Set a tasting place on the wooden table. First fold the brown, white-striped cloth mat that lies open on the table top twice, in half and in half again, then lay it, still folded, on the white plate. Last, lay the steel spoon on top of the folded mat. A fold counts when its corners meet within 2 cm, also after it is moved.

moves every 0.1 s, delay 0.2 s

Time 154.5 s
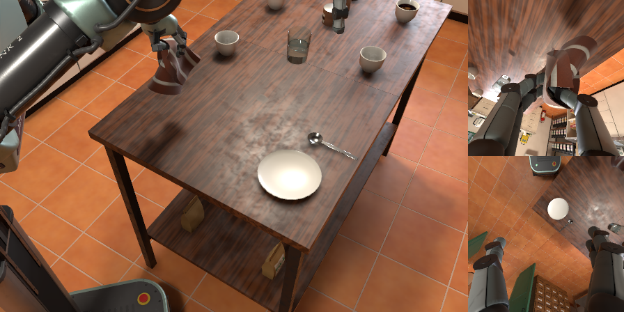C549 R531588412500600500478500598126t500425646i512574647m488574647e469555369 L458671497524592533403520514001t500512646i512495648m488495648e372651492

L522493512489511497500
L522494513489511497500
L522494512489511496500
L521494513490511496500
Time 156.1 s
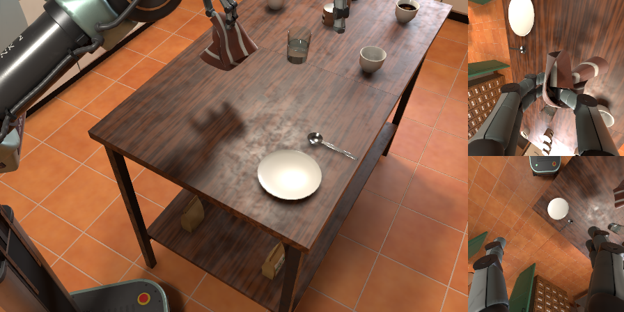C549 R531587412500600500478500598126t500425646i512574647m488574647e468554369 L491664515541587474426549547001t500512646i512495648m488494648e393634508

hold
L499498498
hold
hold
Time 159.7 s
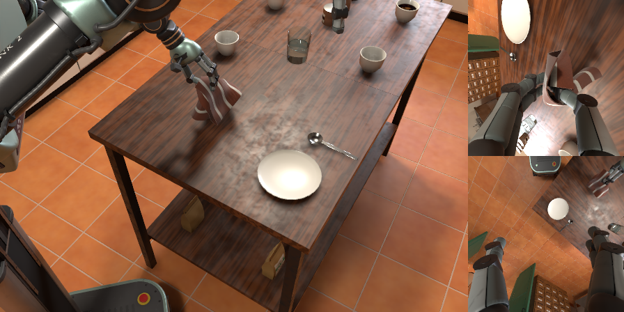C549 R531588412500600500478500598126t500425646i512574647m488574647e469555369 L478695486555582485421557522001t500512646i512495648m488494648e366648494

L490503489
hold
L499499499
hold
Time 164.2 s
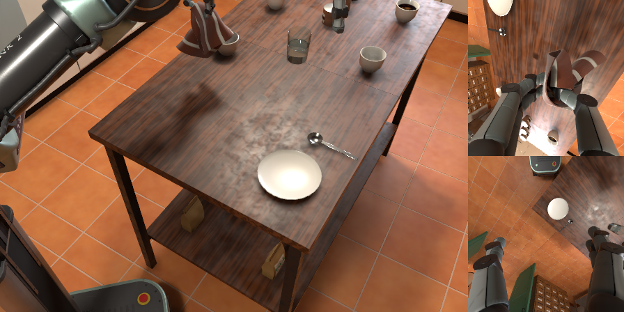C549 R531587412500600500478500598126t500425646i512574647m488574647e469555369 L474667534538591483417541538001t500512646i512495648m488494648e377617518

hold
hold
hold
hold
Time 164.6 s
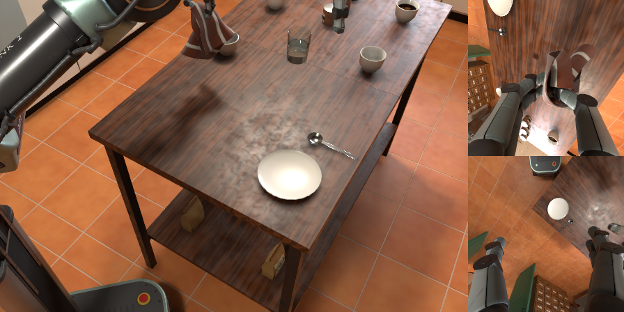C549 R531588412500600500478500598126t500425646i512574647m488574647e469555369 L475667534538591483417541538001t500512646i512495648m488494648e377617518

hold
hold
hold
hold
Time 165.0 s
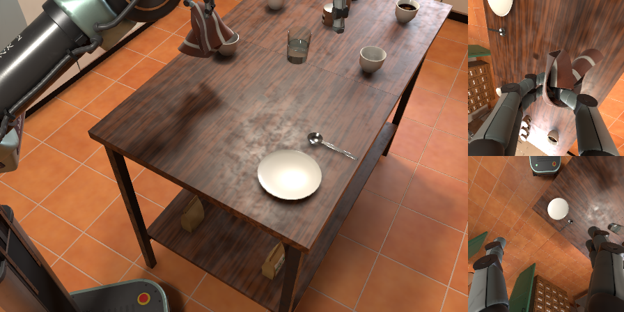C549 R531588412500600500478500598126t500425646i512574647m488574647e469555369 L474667534538591483417541538001t500512646i512495648m488494648e377617518

hold
hold
hold
hold
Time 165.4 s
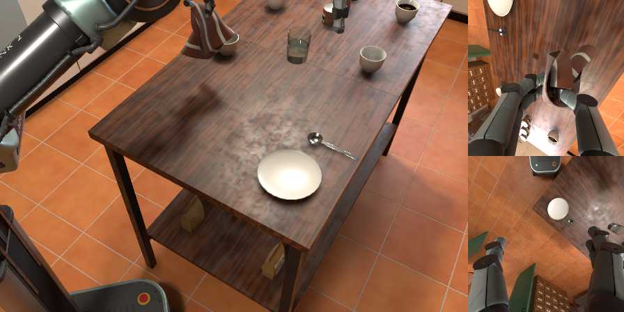C549 R531588412500600500478500598126t500425646i512574647m488574647e469555369 L474667534538591483417541538001t500512646i512495648m488494648e377617518

hold
hold
hold
hold
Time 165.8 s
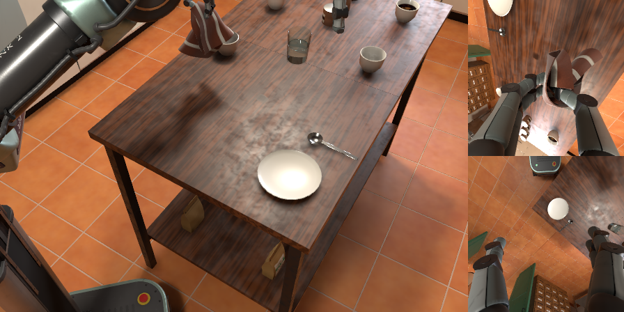C549 R531588412500600500478500598126t500425646i512574647m488574647e469555369 L474667534538591483417541538001t500512646i512495648m488494648e377617518

hold
hold
hold
hold
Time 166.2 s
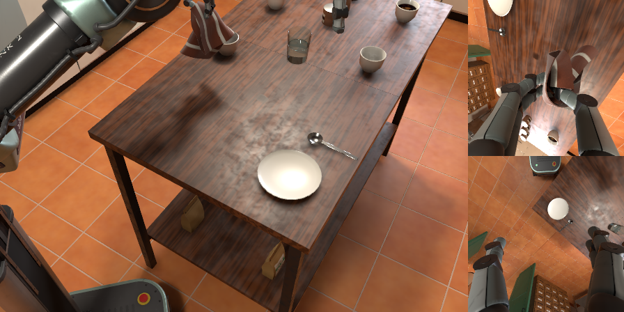C549 R531588412500600500478500598126t500425646i512574647m488574647e469555369 L474667534538591483417541538001t500512646i512495648m488494648e377617518

hold
hold
hold
hold
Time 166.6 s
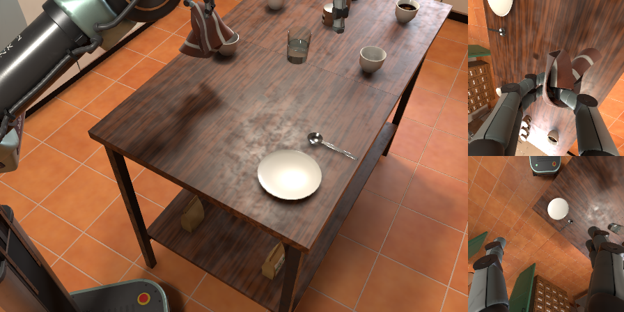C549 R531588412500600500478500598126t500425646i512574647m488574647e469555369 L474667534538591483417541538001t500512646i512495648m488494648e377617518

hold
hold
hold
hold
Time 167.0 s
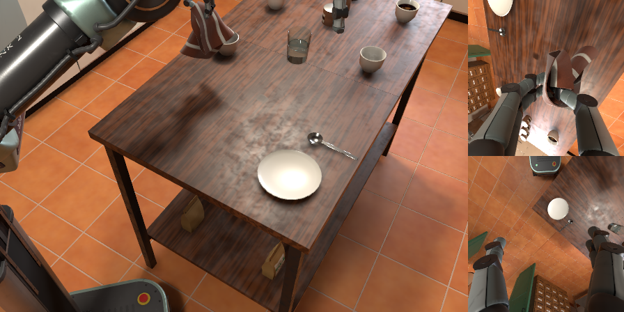C549 R531588412500600500478500598126t500425646i512574647m488574647e469555369 L474667534538591483417541538001t500512646i512495648m488494648e377617518

hold
hold
hold
hold
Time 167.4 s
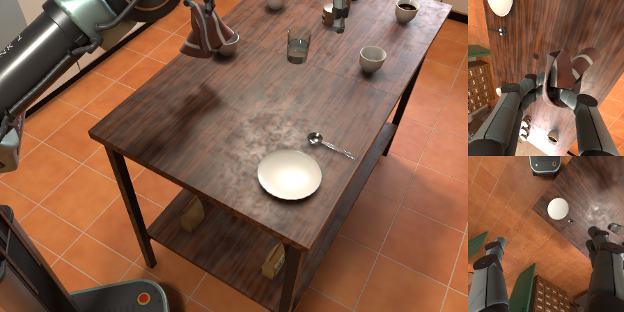C549 R531588412500600500478500598126t500425646i512574647m488574647e469555369 L474667534538591483417541538001t500512646i512495648m488494648e377617518

hold
hold
hold
hold
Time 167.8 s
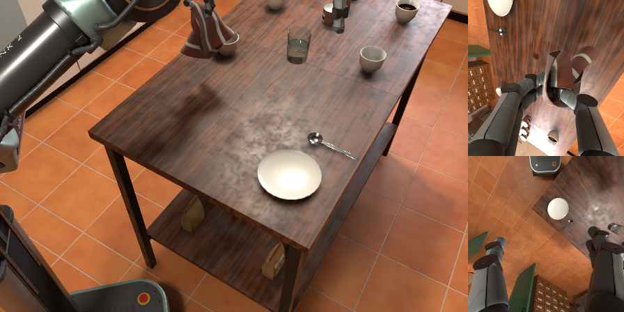C549 R531588412500600500478500598126t500425646i512574647m488574647e469555369 L474667534538591483417541538001t500512646i512495648m488494648e377617518

hold
hold
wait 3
L497508493500500501500
L495518488501500502500
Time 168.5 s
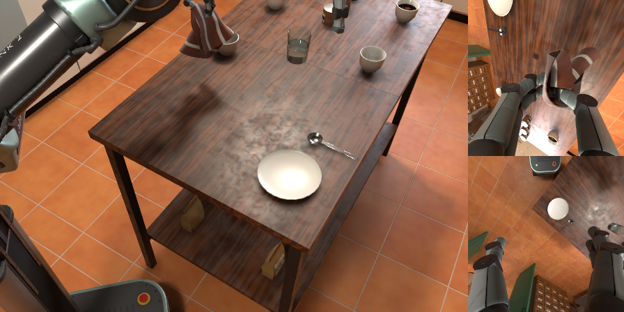C549 R531588412500600500478500598126t500425646i512574647m488574647e469555369 L474667534538591483417541538001t500512646i512495648m488494648e377617518

L494522482501499502500
L493522478501498502500
L491519476501497503500
L491516475502497503500
